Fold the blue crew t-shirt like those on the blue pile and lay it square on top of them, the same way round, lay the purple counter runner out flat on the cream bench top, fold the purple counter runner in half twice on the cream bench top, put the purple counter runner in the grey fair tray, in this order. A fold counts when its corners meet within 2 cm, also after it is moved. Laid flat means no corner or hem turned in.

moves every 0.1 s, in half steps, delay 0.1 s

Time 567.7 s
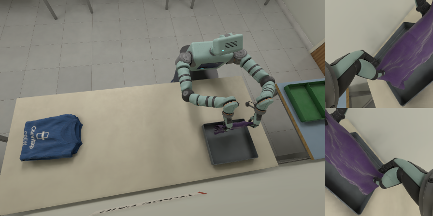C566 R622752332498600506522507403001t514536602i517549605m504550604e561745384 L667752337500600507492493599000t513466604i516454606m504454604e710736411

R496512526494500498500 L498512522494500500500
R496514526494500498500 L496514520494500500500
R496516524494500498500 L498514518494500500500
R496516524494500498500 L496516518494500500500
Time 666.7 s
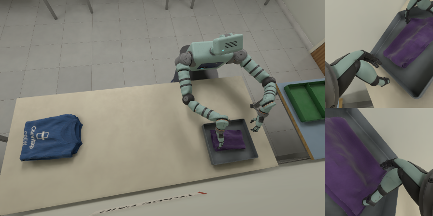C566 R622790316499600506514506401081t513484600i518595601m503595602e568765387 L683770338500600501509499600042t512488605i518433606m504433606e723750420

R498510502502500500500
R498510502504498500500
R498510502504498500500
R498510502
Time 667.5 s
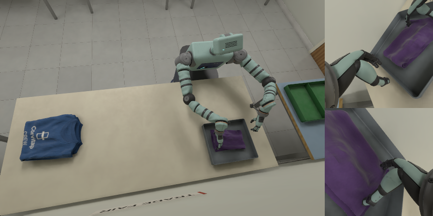C566 R622794316498600509515509402081t513484600i518595601m503595602e570765388 L683770338499600501509499600042t512488605i518433606m504433606e723750420

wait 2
Rm501500501
R498500500
hold
R498500500
R498502498
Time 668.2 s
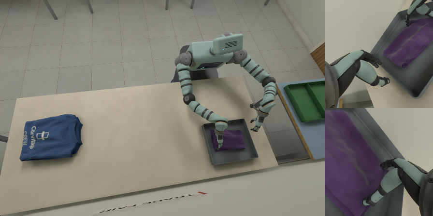C566 R622794315498600509515509402081t513484600i518595601m503594602e570765388 L683770338500600501509499600042t512488605i518433606m504433606e723750420

R500502498m501502500
R500502498m501503500
R498502498
R498500498
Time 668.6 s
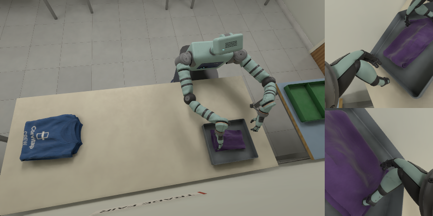C566 R623794314498600509515509402081t513484600i518595601m503593603e571764388 L683770338500600501509499600042t512488605i518433606m504433606e723750420

R500502498m501505499
R500502498
hold
Rm500504499
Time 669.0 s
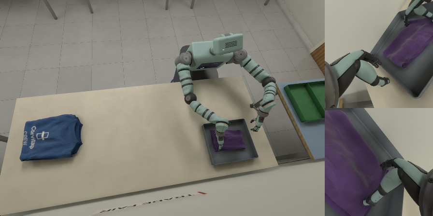C566 R623794313498600509515509402081t513484600i518595601m504595602e572763387 L683770338499600501509499600042t512488605i518433606m504433606e723750420

hold
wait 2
R496498504500500500500
R496494504498500500500
R498490504494500498500m499501500
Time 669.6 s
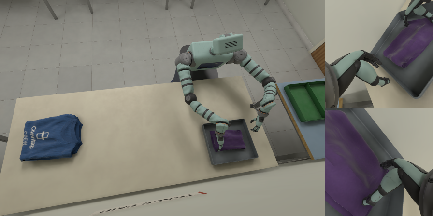C566 R623794313498600509515509401081t513484600i518595601m504597602e571763387 L683770338499600501509499600042t512488605i518433606m504433606e723750420

R498486506492500498500m499499500
R496484506490500498500m500498500
R496486504490500498500e486502498
R498486504490498498500m500498500
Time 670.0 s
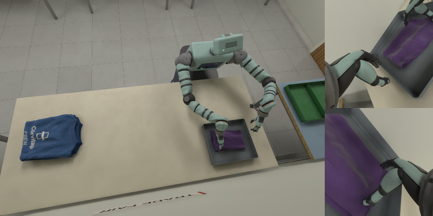C566 R623792313500600502515502401081t513484600i518595601m503597602e568765387 L683770338499600501509499600042t512488605i518433606m504433606e723750420

R498486504490500498500
R498488504492500498500m500499501
R498492504494500500500
R498494504
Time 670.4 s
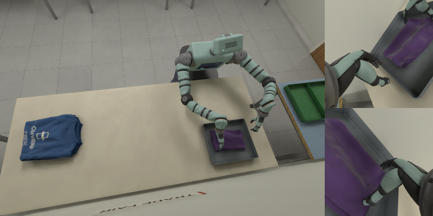C566 R623790313501600495515495401081t513484600i518595601m504595602e565767387 L683770338499600501509499600042t512488605i518433606m504433606e723750420

hold
hold
hold
R506496506
R516498510
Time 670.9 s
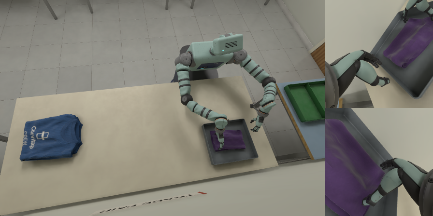C566 R623789313500600495515495401081t513484600i518595601m504595602e565767387 L683770338499600501509499600042t512488605i518433606m504433606e723750420

R524498514500502500500
R532498516
R534496516500504500500
R536496518
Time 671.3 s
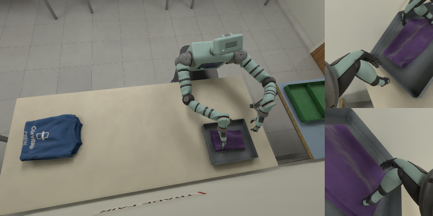C566 R629790316500600495514495401081t513484600i518595601m504595602e571766388 L683770338500600501509499600042t512488605i518433606m504433606e723750420

R536498518500502500500
R534498516502502500500
R534496516500502500500
R532496516500504500500
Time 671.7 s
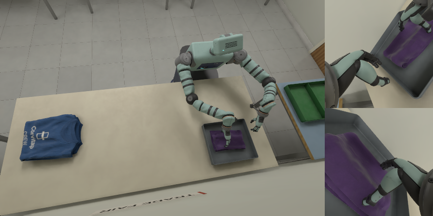C566 R637790319500600496512496401081t513484600i518595601m504595602e576765389 L683770338500600501509499600042t512488605i518433606m504433606e723750420

R526498516
R518498512
R508502506
R500506504
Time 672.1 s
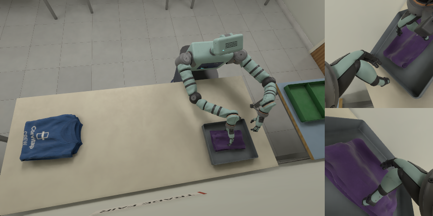C566 R643790321500600496510496401081t513484600i518595601m504595602e581764390 L683770338499600501509499600042t512488605i518433606m504433606e723750420

R496510504502500500500
R496512502
R498512502
R498510504502500498500
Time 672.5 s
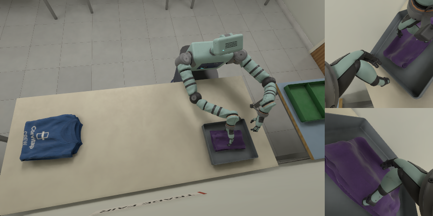C566 R643793321500600497510497401081t513484600i518595601m504595602e582765391 L683770338499600501509499600042t512488605i518433606m504433606e723750420

R498510504
R496508504
R496504502
hold
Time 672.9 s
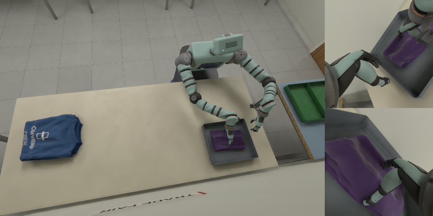C566 R643795321500600498510498401081t513484600i518595601m504595602e582766391 L683770338499600501509499600042t512488605i518433606m504433606e723750420

hold
Rt500500501
R498502504498500500500
hold
Rt500502501
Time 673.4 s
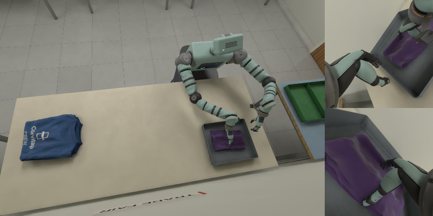C566 R643796321500600497510497401081t513482600i518595601m504595602e582766391 L683770338499600501509499600042t512488605i518433606m504433606e723750420

R498500502
R500500502
R502500504t500503500m500500499
R502500504
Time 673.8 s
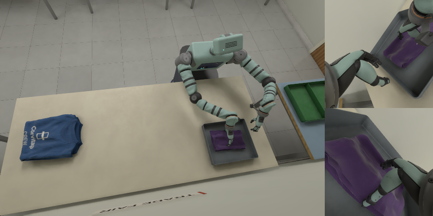C566 R644796321500600497510497401081t511482600i518595601m503596602e582766391 L683770338499600501509499600042t512488605i518433606m504433606e723750420

R502500502t502504501
R502500502
Rm500500501
R502500504t503502501
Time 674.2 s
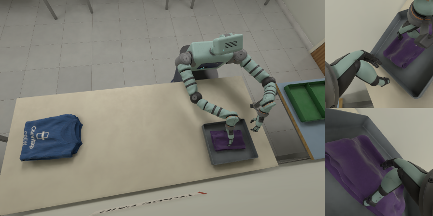C566 R645796322500600497510497401081t511484600i517595601m503596602e583765391 L683770338500600501509499600042t512488605i518433606m504433606e723750420

R502500502
R502500502t504501501
Rm501499500
Rt505501501
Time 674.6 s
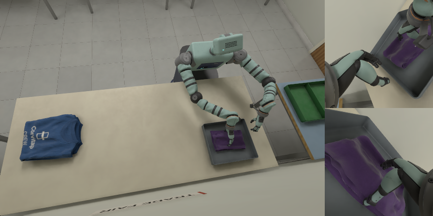C566 R645796321500600497510497401081t512484600i517595601m503595602e584765391 L683770338500600501509499600042t512488605i518433606m504433606e723750420

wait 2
R500496504t505502501
R500494504
R498492504
R498488502t503501500
R498480502t501501500
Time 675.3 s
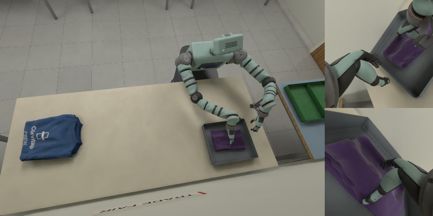C566 R645795321500600497510497401081t516485601i517595601m504595602e584765391 L683770338499600501509499600042t512488605i518433606m504433606e723750420

R498468504t498499499
R496458504t497498499
R496452504
R498450504t498499500e506468496
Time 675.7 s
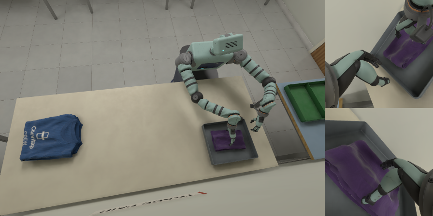C566 R645789321500600497510497401081t515485600i517595601m504595602e584762391 L683770338499600501509499600042t512488605i518433606m504433606e723750420

R498452504e506466496
R496456502
R496464502
R496480504
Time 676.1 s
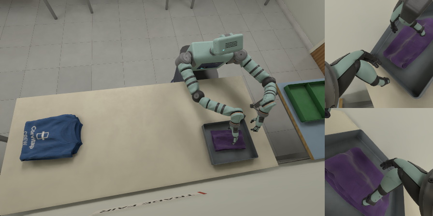C566 R645779321500600497510497401081t513484600i517595601m504595602e585755390 L683770338499600501509499600042t512488605i518433606m504433606e723750420

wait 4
R496496504
hold
hold
R494490506498500500500t500499500i500501500m500501500 L498490506498500500500t500501500i500499500m500499500
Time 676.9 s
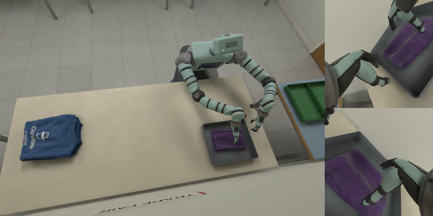C566 R645777321500600497510497401081t513484600i517595601m504595602e585755390 L683770338499600501509499600042t512488605i518433606m504433606e723750420

R492480508496500500500t500497498i500503498m500503498 L500484510496498500500t500503500i500497500m500497500
R488472512496500500500 L500474512494498500500m500496500
R486464514494498500500t500499499i500501499m500502499 L500466516494496500500m500498500
R482458516492498500500t499497498i500503498m500503498 L500462520492496500500t500505500i500495500m500495500
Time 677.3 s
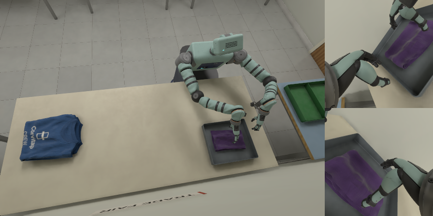C566 R644773323500600494510494401081t513481599i518597599m504598600e583756389 L684767339499600497508503600047t512491605i518431606m504430606e725749421

R478454518492498498500t500497498i500503498m500504498 L502460520490496500500t500503500i500497500m500498500
R478452520494498498500t497495497i500505497m500505497 L504458522490496500500t500507500i500494500m500494500
R476454520494498500500t500497498i500503498m500503498 L504460522492496500500t500503500i500497500m500497500
R474458524492500500500t501496497i500503497m500503497 L504462522492496500500t500506500i500494500m500494500
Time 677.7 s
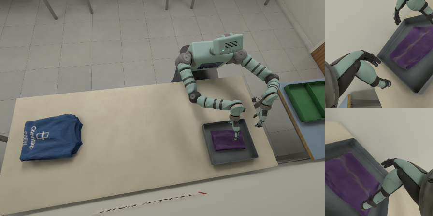C566 R639762326501599487512487402081t511477596i518602597m504603598e577756387 L685758344499599489504511599059t512496605i518425606m503425606e729745425

R472460526492500500500i500502498m500502498 L504464522492496500500i500496500
R472462528492498500500t501497498i500503498m500503498 L504466522492496500500t501506500i500494500m500494500
R470464528494498498500t500497498i500504498m500503498 L506468522492494500500
R468466530494498498500i500503498m500503498e474502496 L506470522492496500500t500505500i500496500m500495500
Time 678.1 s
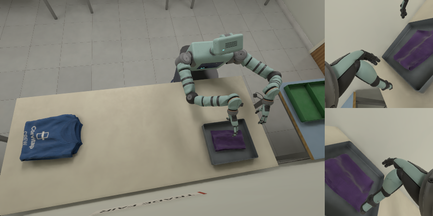C566 R633755332502598481513481403081t513473593i518605594m504606595e572758387 L686751348500599483500517599071t513503605i518418606m503419606e732742429

R468466532494498500500t500498498i500503498m500503498 L506470522492496500500i500497500
R466468534494498500500t500498498i500502498m500502498 L506470524492496500500t500504499i500496499m500495499
R466470534492500500500t500498498i500502498m500502498 L506474522492496500500t500503499
R470474530494500500500t500498498i500502498m500502498 L506476520492496500500t500504499i500497499m500496500
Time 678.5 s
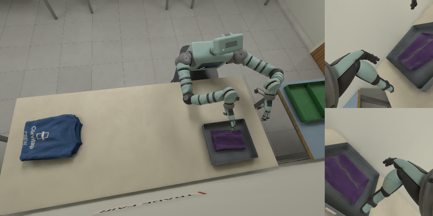C566 R627749337503597476514476404081t513471591i518608592m504608593e568759386 L688745352500597477498523597079t512507604i518415606m503414605e734740432

R474478526496498500500t500498498i500502498m500502498 L506478518494496500500t500502499
R478482522496498500500 L504484514496498500500t500502499m500498500
R484486516 L500488510i500498499
L500492506
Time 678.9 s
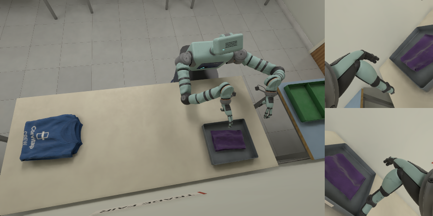C566 R622744342504596472515472405081t513469589i518610590m504611591e564760386 L689742355501596473496527596081t512510603i518412605m503411605e737738436

R496494504
R498496504
L498496502498498500500
hold
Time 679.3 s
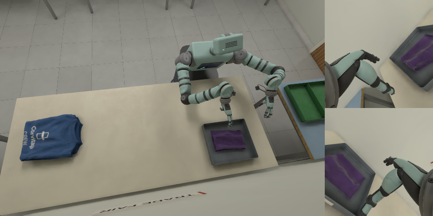C566 R622744342504596473515472405081t513469589i518610590m504611591e564760386 L689742355501596473496527596081t512510603i518415605m503411605e737738436

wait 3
L496498502
hold
L496496502
hold
hold
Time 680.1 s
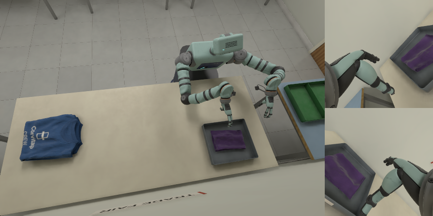C566 R622744342504596473515473405081t513469589i518610590m504611591e564760386 L689742355501596473495527596081t512510603i518413605m503411605e737738436

hold
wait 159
R498502498t500505505i500494505m500495505
R498510494502500500500t500510508i500489509m500489509
R498520488504500500500t500511508i500488509m500488509
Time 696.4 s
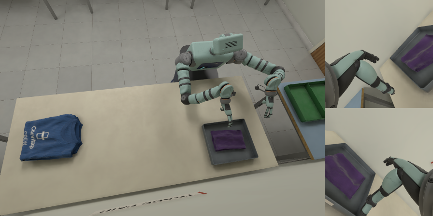C566 R622745342504596473515473405081t513471592i518607592m504608593e564761386 L689742355501596472495528596081t512510603i518413605m503411605e737738436

R498526484506500500500i500493505
R498532478508500500500t500505503i500494504m500494504
R498536476508500500500t500504502
R498538476508500502500t500500501i500496501m500498500
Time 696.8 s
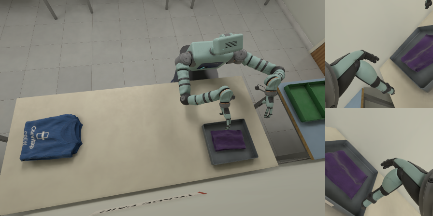C566 R622752337503598478515478404081t513481599i518597600m504597602e563763386 L689742355501596473495527596081t512510603i518413605m503411605e737738436

R498538476508500502500t500502500i500492502m500495501
R500538476508500500500t500499499i500500499m500499500
R500538474508500500500t500502500i500501500
R498538474508500500500t500508503i500496502m500498501
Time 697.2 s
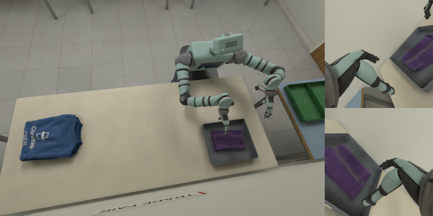C566 R622761331502599485515485402081t513483599i518592601m504594602e563765387 L689742355501596473495527596081t512510603i518413605m503411605e737738436

R498538476508500500500t500501501i500503499m500501500
R500538476508500502500t500507502i500499500m500498500
R500536474508500502500t500497499i500504499m500502500
R498536474508500500500m500502500
